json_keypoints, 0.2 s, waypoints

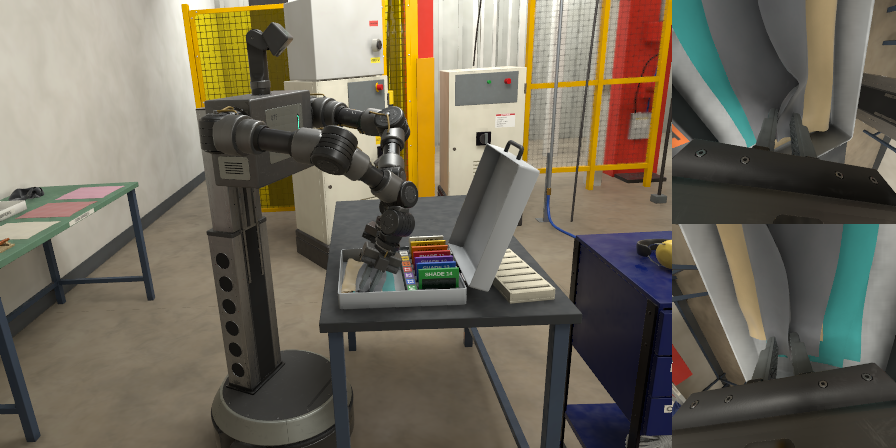R 486 -192 33, -41 -17 -90, 79 44 -44, 19. L 430 -21 33, -36 -3 -93, -93 5 36, 19. Base. Camera 1057 -1415 662, -45 84 -31, 89 46 -6
{"right": {"points": [535.4, -172.2, 140.4, 471.2, -200.6, 41.2, 501.6, -183.7, 24.3]}, "left": {"points": [473.2, -17.1, 144.8, 412.1, -19.7, 39.7, 448.3, -21.6, 25.9]}, "base": [0.0, 0.0, 0.000]}

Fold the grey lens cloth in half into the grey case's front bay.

{"right": {"points": [537.0, -172.0, 140.2, 476.1, -197.9, 39.1, 499.5, -185.2, 26.0]}, "left": {"points": [474.2, -17.3, 144.7, 417.5, -20.2, 37.9, 445.2, -21.6, 27.3]}, "base": [-0.1, 0.0, 0.000]}
